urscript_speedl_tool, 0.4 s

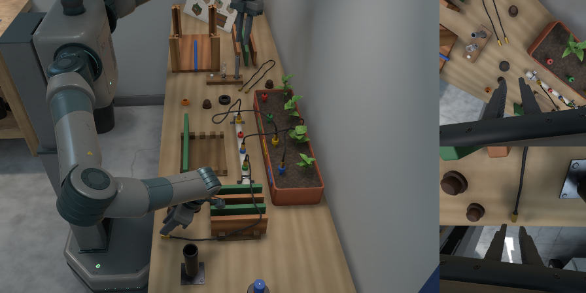R -168 995 705, -50 86 7, -14 0 -99, 28. L 91 753 1451, -10 99 -12, 75 -1 -66, 28. Base. Camera 1055, 0 68 73, 100 0 0

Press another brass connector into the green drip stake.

speedl(in_tool([-0.001, -0.001, 0.000, -0.01, 0.00, -0.01]), a=5) # right
rq_move(199) # right
speedl(in_tool([0.050, -0.049, -0.008, -0.03, -0.16, -0.16]), a=5) # left
rq_move(200) # left
set_base([0.000, 0.000, 0.000])
